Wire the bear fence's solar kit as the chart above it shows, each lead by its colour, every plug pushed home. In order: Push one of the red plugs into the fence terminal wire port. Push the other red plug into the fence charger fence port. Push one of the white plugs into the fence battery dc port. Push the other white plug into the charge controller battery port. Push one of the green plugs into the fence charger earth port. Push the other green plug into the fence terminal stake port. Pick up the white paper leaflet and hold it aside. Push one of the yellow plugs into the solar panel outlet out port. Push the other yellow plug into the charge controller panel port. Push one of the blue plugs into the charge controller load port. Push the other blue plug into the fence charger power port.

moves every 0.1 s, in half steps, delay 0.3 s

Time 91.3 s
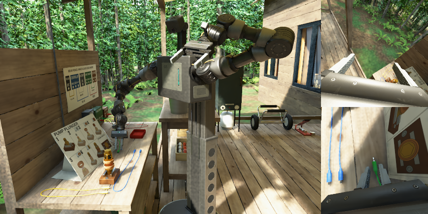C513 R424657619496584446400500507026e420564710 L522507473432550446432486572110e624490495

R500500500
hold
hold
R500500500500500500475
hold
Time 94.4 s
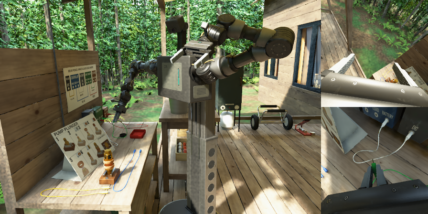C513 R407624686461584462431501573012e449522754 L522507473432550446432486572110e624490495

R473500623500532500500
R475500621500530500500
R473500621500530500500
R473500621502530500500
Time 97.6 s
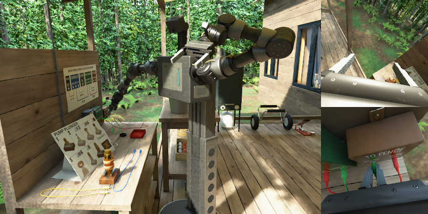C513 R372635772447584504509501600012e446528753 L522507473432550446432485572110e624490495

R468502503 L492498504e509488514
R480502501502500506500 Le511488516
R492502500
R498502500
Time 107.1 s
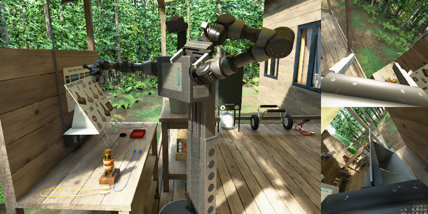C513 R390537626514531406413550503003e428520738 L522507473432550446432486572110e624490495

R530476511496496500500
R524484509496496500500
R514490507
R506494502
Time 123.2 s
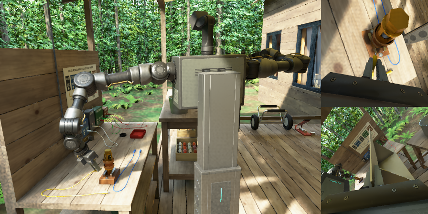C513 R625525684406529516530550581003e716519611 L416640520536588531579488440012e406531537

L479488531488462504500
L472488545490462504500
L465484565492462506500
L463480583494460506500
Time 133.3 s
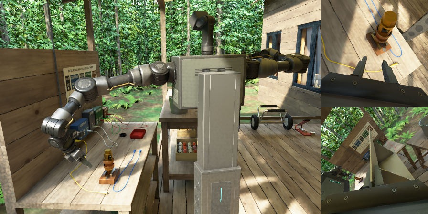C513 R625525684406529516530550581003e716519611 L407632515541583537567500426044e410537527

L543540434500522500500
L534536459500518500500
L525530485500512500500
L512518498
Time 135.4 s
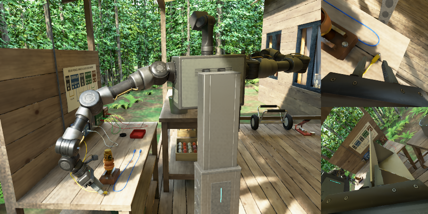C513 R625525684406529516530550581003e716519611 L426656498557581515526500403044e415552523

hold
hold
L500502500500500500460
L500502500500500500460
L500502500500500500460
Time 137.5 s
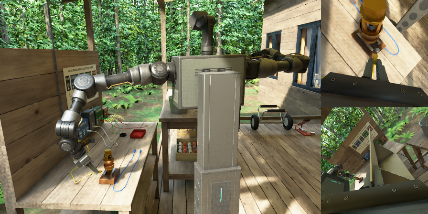C513 R625525684406529516530550581003e716519611 L416641516545586525554496416012e407534536

L469484577496460502500
L469484581496460502500
L469484585496458502500
L470484589496458502500
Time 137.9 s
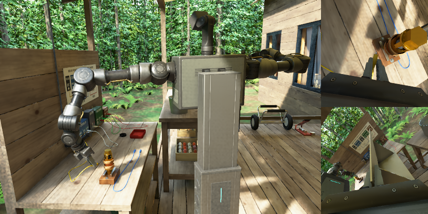C513 R625525684406529516530550581003e716519611 L408638533533588533577494437012e405526541

L472482591496460504500
L474484587494460504500
L475484585494460502500
L477488581496458502500
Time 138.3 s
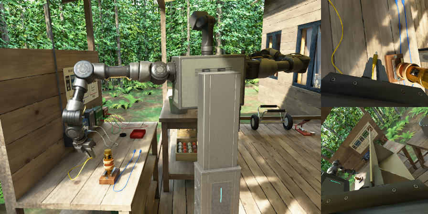C513 R625525684406529516530550581003e716519611 L402635550522590538592494462012e404517546

L477488577496460502500
L477490577496460502500
L477492575494460502500
L479492573496460504500
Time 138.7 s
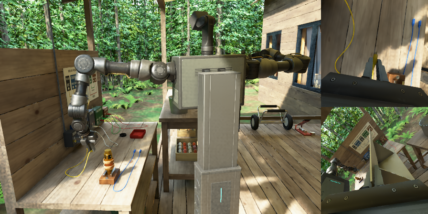C513 R625525684406529516530550581003e716519611 L397632564511591539599494485012e404509551

L481494573498460504500
L481494569500460504500
L479496567502460506500
L481498563504460508500
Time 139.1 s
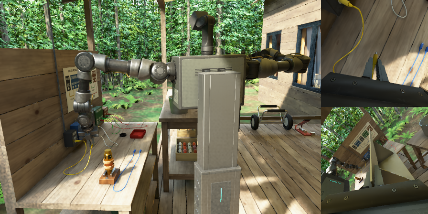C513 R625525684406529516530550581003e716519611 L392630581497593537599496517012e405504553

L483498563506460508500
L483498563506460508500
L481498563506460508500
L484502561506460506500
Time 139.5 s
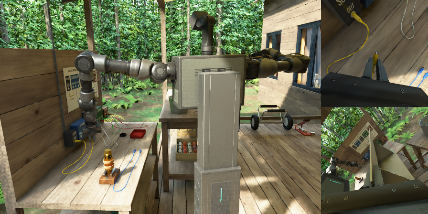C513 R625525684406529516530550581003e716519611 L389630595484592536590499543012e405504553

L484502561506460506500
L483504563506458508500
L483504563504458508500
L483504563504460508500
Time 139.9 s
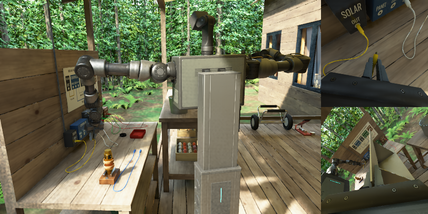C513 R625525684406529516530550581003e716519611 L385630607470589533575501566012e404511552

L481504567504460508500
L479506569504460508500
L477506565504460508500
L476508555504462508500
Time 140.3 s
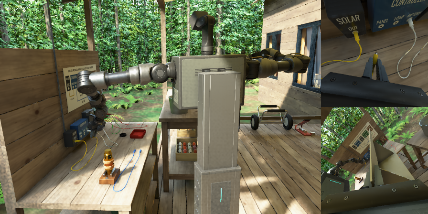C513 R625525684406529516530550581003e716519611 L381630620457586525554502584012e404530550

L476510543504462508500
L477510527504466508500
L479510513504472506500
L480508503504478504500
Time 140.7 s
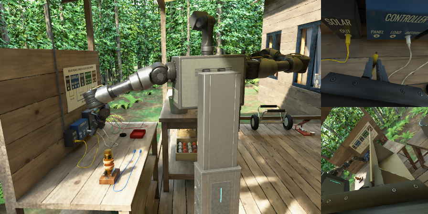C513 R625525684406529516530550581003e716519611 L377632632447584515529501596012e409554559

L484506499502486504500
L488504498500492502500
L494502498500496502500
L498500500
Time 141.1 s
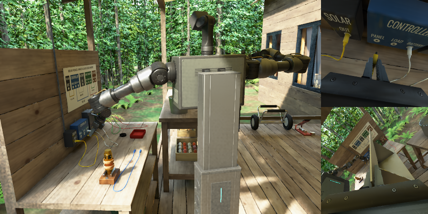C513 R625525684406529516530550581003e716519611 L372633635442581507511500599012e412562568

hold
hold
L488502500500500496500
L476504499500500494500
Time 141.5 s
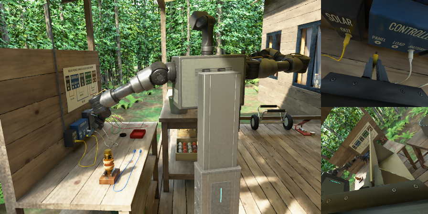C513 R625525684406529516530550581003e716519611 L371634635441581505508500600012e413563569

L470502501500500494500
L472500501
L476500501
L480500501
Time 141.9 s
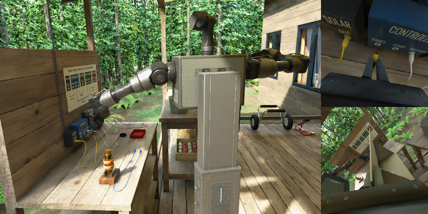C513 R625525684406529516530550581003e716519611 L369634635443582505508500600012e413562570

L480500501
L480498501
L478500501
L472500501
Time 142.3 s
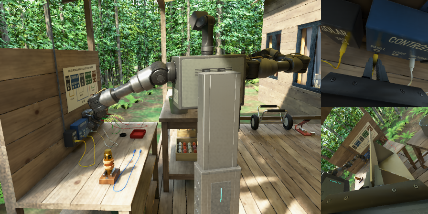C513 R625525684406529516530550581003e716519611 L364635636444583505508500600012e412561570

L468500503500500502500
L468500503
L468498503
L470498503
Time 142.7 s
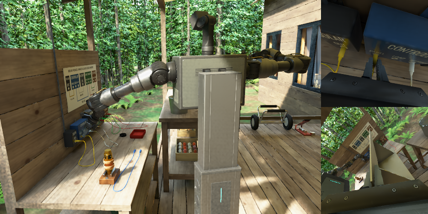C513 R625525683406529516530550581003e716519611 L361635636445583505509500600012e412561572

L482498501
L494498500
L500498500
L506498498
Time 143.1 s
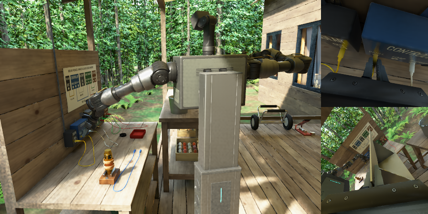C513 R626525683406529516529550581003e716519611 L361635636446584504509501600012e413561573

hold
hold
hold
L506498496500500500514
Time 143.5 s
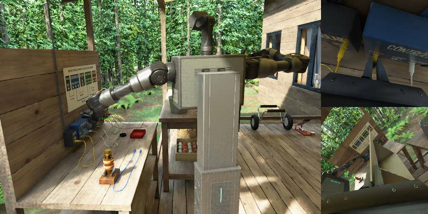C513 R624525684406530516530550581003e716519611 L361635636444583505508500600012e412561571

hold
hold
hold
L502498500
hold
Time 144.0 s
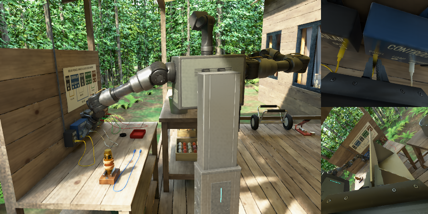C513 R624525684406530516530550581003e716519611 L361635636443582506509499600012e412561571

L506494500
L518480497
L538468494500502500500
L559462486498506500500
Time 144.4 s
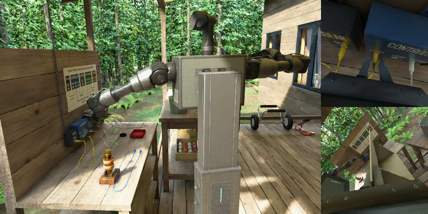C513 R625525684406529516530550581003e716519611 L362634636443582505509500600026e412561571

L569468483498516500500
L573480479500528500500
L573496475500538498500
L577506471498542498500
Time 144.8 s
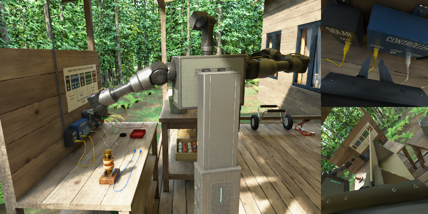C513 R625525684406529516530550581003e716519611 L368630635443582506510500599026e411559569

L577512471498542498500
L579514471498542498500
L577514473500542498500
L579514471500542498500
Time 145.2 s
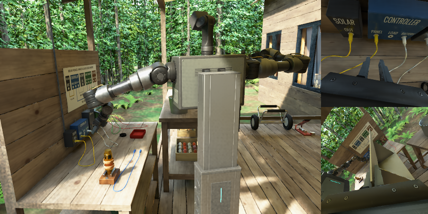C513 R625525684406529516530550581003e716519611 L381627631445582517529500596026e408553558

L577512471500542498500
L579512469500542498500
L579514469500542498500
L579514469500542498500
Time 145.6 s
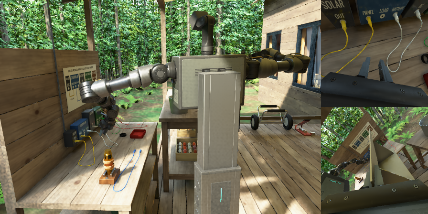C513 R625525684406529516530550581003e716519611 L396630626452583530554501584026e406542550

L577514471500542500500
L577512471500542500500
L577512469500542500500
L577512469500540498500
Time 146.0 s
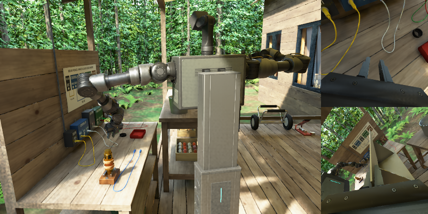C513 R625525684406529516530550581003e716519611 L414633619465583543578500562026e404533548

L581514467500540498500
L589516466500542500500
L587520467500542500500
L575522475500540500500
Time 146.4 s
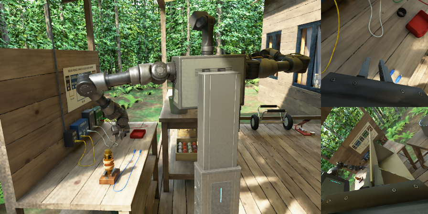C513 R625525684406529516530550581003e716519611 L429635613478583551592500538026e405533546

L555520486500536498500
L534518497500532498500
L518516503500524500500
L508514506500516500500
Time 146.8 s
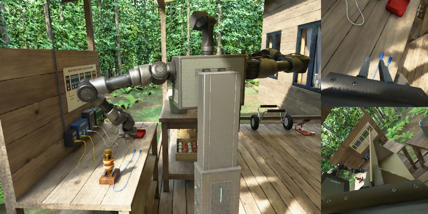C513 R625525684406529516530550581003e716519611 L446639607493584554599500512026e406540541

L504510504500508500500
hold
hold
hold
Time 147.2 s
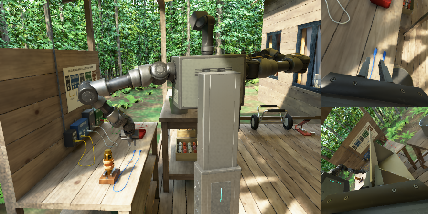C513 R625525684406529516530550581003e716519611 L451642607503584555600500494026e407543541

hold
L500512508500502500500
L501528518500506500500
L505544528
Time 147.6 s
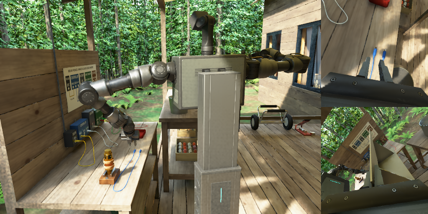C513 R625525684406529516530550581003e716519611 L451643608504584555600500493026e407543540

L505554532498504500500
L505554532
L505546530
L505534522
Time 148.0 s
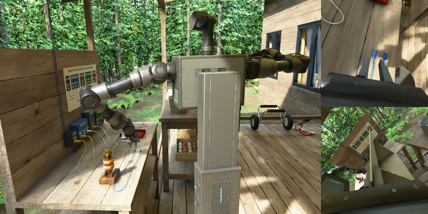C513 R625525684406529516530550581003e716519611 L451649612505584555600500490026e409549540

L501522514
L500510506
L500504500
hold
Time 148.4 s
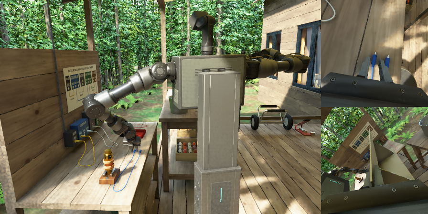C513 R625525684406529516530550581003e716519611 L452657617506584554599500490026e413560540

hold
hold
L500500500500500500475
hold
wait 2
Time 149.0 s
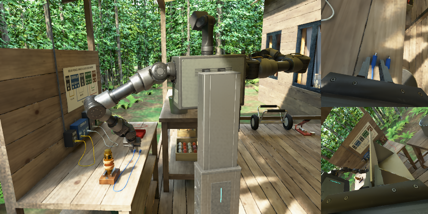C513 R625525684406529516530550581003e716519611 L452658618506584554599500490026e414562540

hold
hold
L500490500
L500474500
L492456504500498500500
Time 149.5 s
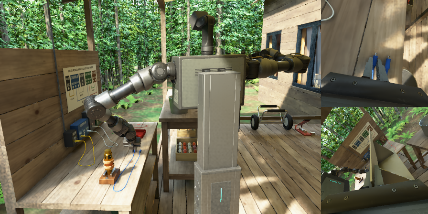C513 R625525684406529516530550581003e716519611 L452658618506584554599500490012e414562540

L480442509500494498500
L467442517500486498500
L455452522500474500500
L445470526500466500500
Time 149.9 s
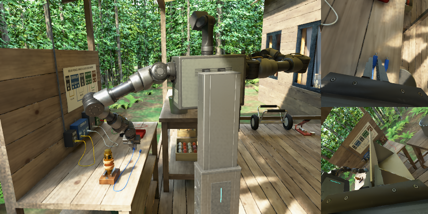C513 R625525684406529516530550581003e716519611 L451653618505584554600500490012e412558541

L437478529500462500500
L431482531500460502500
L431486531500460502500
L431486531500460500500
